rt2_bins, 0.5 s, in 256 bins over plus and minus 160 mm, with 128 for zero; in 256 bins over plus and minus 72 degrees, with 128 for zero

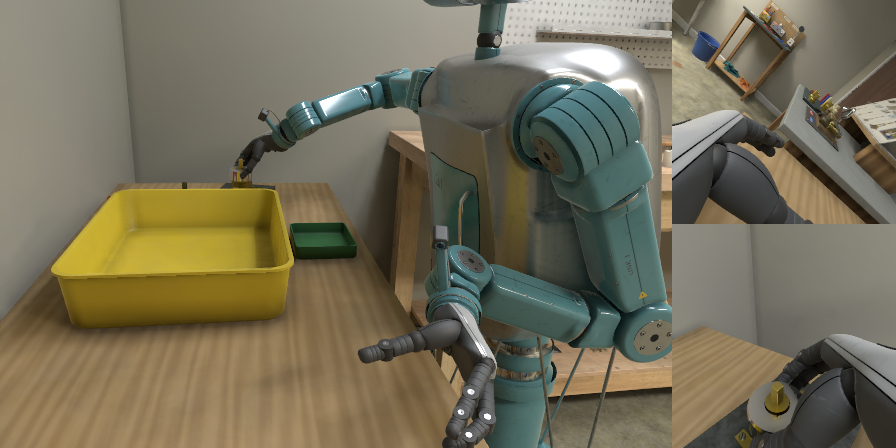R 511 -528 77, 62 9 -78, 15 -99 0, 56, tips 15 10 124, 21 81 125, 4 81 126. L 362 399 78, 88 46 -13, 47 -87 17, 96, tips 15 12 123, 21 -106 124, 4 -106 125. Base. Camera 522 797 390, -18 -93 -33, -98 18 4

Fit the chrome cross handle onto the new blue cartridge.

0 130 151 169 128 127 138 76 128 124 128 128 133 128 128 133 128 128 128 128 128 128 128 0 128 128 128 128 128 128 128 128 128 128 128 128
